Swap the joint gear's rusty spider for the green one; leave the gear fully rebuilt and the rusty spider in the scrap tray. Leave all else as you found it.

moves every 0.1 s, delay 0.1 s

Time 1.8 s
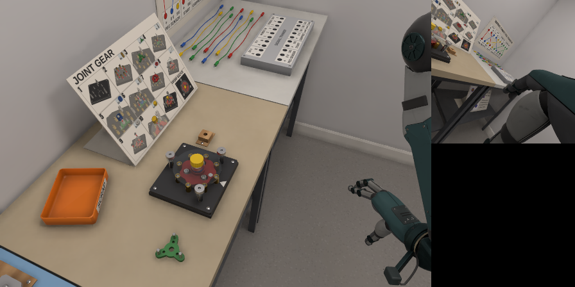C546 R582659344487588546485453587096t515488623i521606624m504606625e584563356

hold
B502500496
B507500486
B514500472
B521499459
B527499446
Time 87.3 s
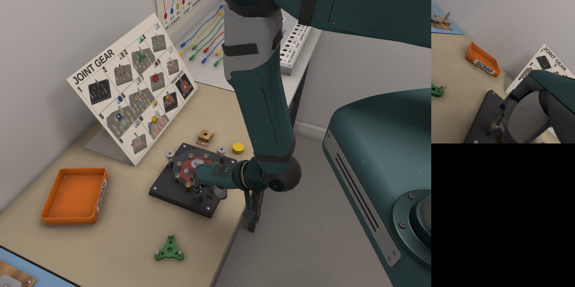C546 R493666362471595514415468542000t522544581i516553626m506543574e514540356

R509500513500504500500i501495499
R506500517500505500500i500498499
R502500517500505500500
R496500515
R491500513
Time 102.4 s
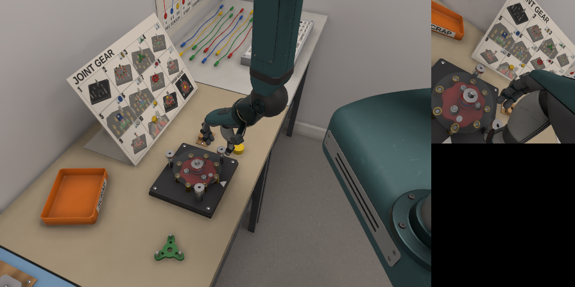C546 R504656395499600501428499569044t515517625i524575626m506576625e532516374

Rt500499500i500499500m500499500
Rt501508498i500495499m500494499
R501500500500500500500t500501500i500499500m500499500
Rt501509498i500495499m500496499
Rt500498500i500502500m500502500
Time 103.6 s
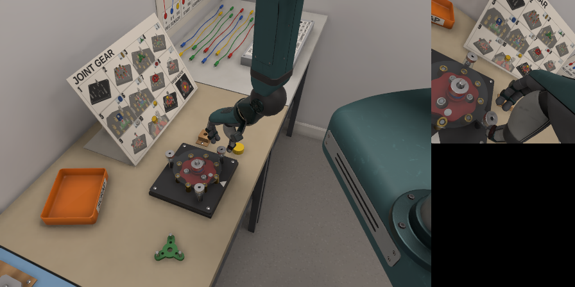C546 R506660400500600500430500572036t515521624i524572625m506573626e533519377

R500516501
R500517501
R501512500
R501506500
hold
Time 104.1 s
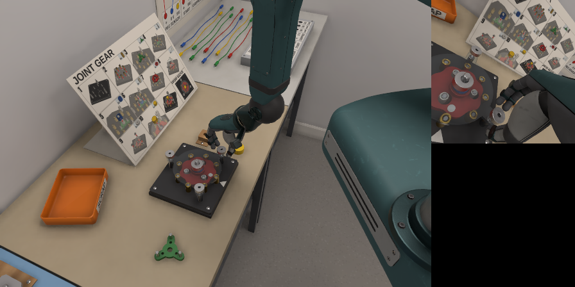C546 R506666400500600500431500572036t515521624i524572625m506572626e532525379

hold
hold
Rt500511500i500489500m500489500
Rt500504499i500499500m500498499
Rt500503500i500497500m500496499
Rt500503500
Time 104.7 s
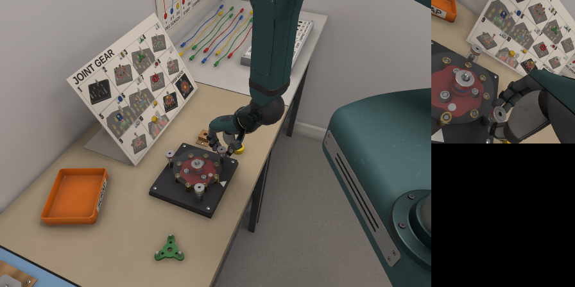C546 R506666400500600500431500572024t515528624i524567625m507567626e532526379

Rt500502500i500501500m500500501
Rt500504500i500501500m500501500
Rt500501500i500499500m500499500
Rt501505499i500496500m500496499
Rt501508498i499494499m500494498
Rt501509497i499494499m500494498
R500497499t501510497i499494498m500493498
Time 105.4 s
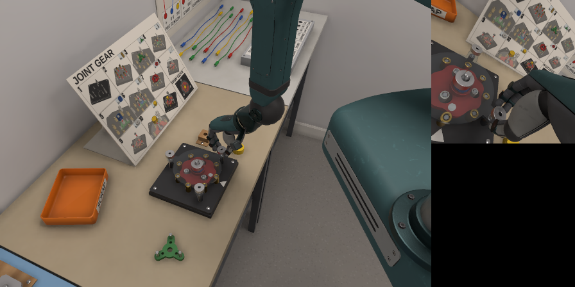C546 R506667400500600500431500572020t515531624i524566625m507567625e532526379

R500491500t500507498i500495499m500495498
R503485502500501500500t500506499i500496499
R507481506500502500500t500507498m499494498
R516487513500505500500t500503499
R526498523500508500500t500503499i500498500m500498500
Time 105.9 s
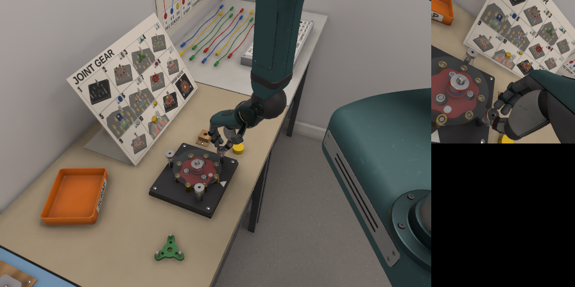C546 R507661401500600500432500573010t516537622i524562624m506562624e534521379

R534509528500511500500t499494502i500499501m500500502
R536517529500511500500t500496502i500501501m500502501
R534524528500510500500t500494502m500502501
R530529525500509500500t500497501i501500500m500500501
R524530520500507500500i500499500
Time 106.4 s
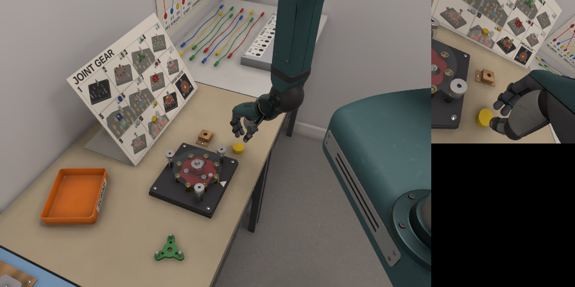C546 R523667414500600500445500584013t515534624i524562625m506562625e544526388

R517528513500505500500i500499500m500499500
R510522507
R505517503501501500500
R502512502
R501509501
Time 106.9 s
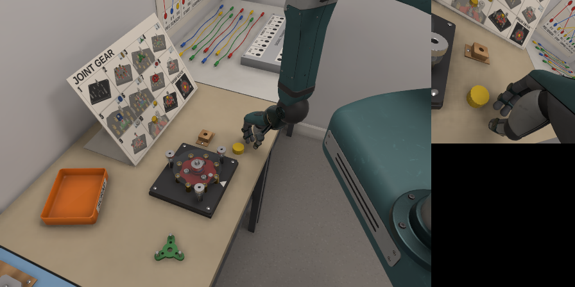C546 R530680419500600500452500588014t515532624i524561625m506562625e549539393

R501505500
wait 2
R500500500
hold
R500495500
R500486500
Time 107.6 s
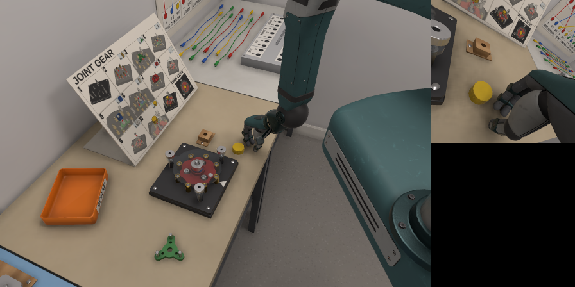C546 R531683420500600500452500588014t515532624i524561625m506562625e549542394

R497475497501499501500
R493464493503498502500
R487459487506496504500
R480459481509493505500
R475465476511491507500
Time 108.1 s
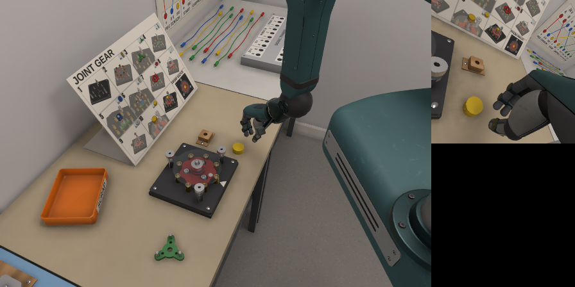C546 R528668417497600505450494586014t515532624i524561625m506562625e547529391

R472473474512491508500
R473483475511491509500
R476491478509492508500
R483496484506495506500
R492499492
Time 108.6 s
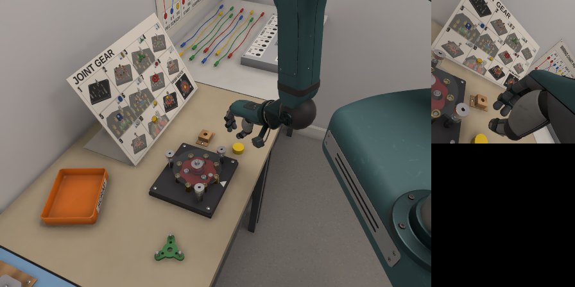C546 R514655406482596522439471574014t515532624i524561625m506562625e538525383

R498500497501499501500
hold
hold
R499500500t504502500i501505501m500501500
Rt527513497i503526502m501512504
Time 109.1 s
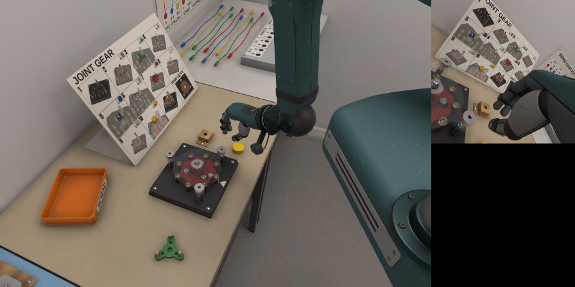C546 R512655404479595525439468572014t515532624i524561625m506562625e536527382

Rt545531485i503556492m501544504
Rt544546469i502563480m499571490
Rt520553458i500550473m497569477
Rt496543464i499528479
Rt489524480m499516488
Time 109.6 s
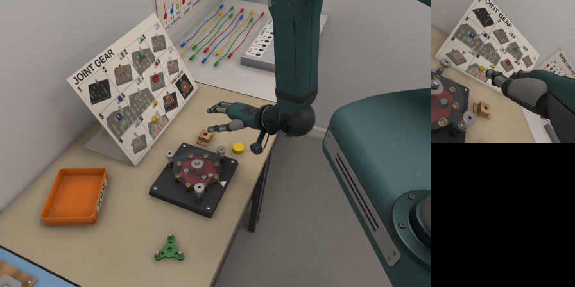C546 R512655404479595525439468572036t570587588i527635606m505640615e536527382

Rt493507495i498500500m500502498
Rt498494505i493477519m499478513
Rt494479512i491445529m499431515
Rt483466511i493421521m501405481
Rt471457501i497436507m503427454
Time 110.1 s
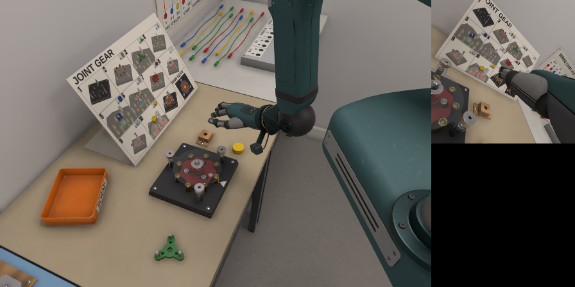C546 R512655404479595525439468572000t555588586i518604625m503597626e536527382

Rt471463493m502468455
Rt482477494
Rt492492496i500496499m500499493
Rt496496498i500495499
R500504500
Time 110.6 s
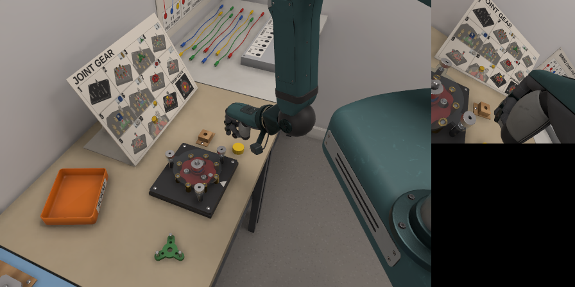C546 R512655404479595525439468572000t523547582i517553626m506544575e536527382

R500510501i501496499
R500516501
R501521500
R501520500
R500517500
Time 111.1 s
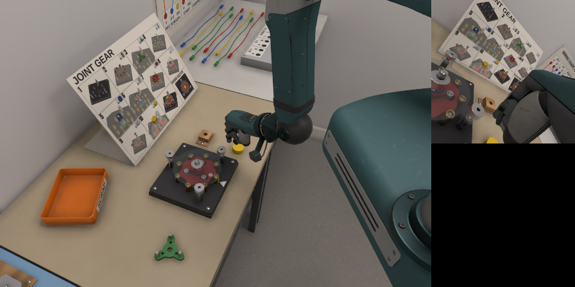C546 R512662404479595525439468572000t521545581i517548625m506544575e535533383

R495511499500499500500
R487505498500497500500
R483501496500496500500
R484500493500496500500
R487500488500496500500
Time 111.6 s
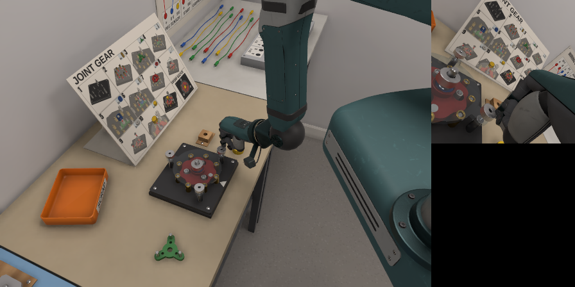C546 R508666404478595524436468570000t521545581i517551625m506544575e533538382

R490500483500496500500
R496500480500497500500i501492498
R502500482499497500500i501490497
R508500486i501490497
R511500490500500500500
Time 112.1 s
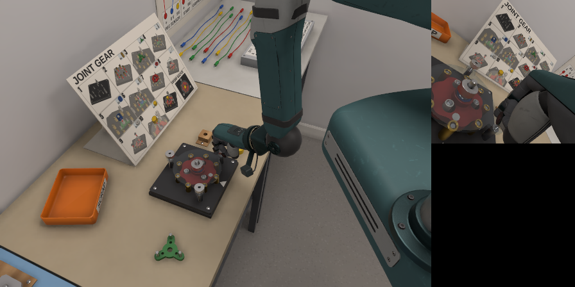C546 R504666396477595522432468566000t521545581i517550625m506544575e529538378

R512500497500502500500i500498499
R512500505500503500500i500501500
R511500512500504500500
R510500515500505500500
R506500516500504500500
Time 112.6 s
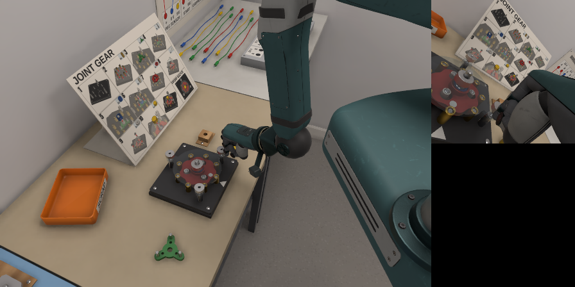C546 R510666398478595524435467569000t521544580i518545624m506544575e531539380

R499500515
R498500513500502500500i499505502
R503500509500502500500
R505500505500502500500i499503501
hold
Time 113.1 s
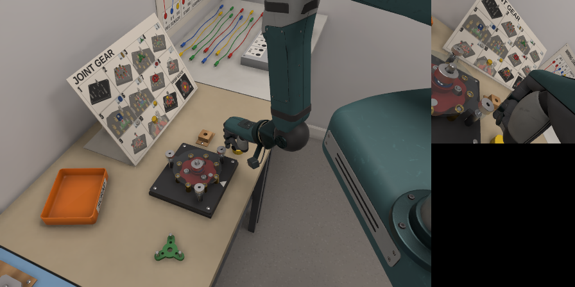C546 R511666404479595524438468572000t521544581i517548625m506544575e534538383

hold
hold
hold
R501492501499500499500
R500484501498500498500
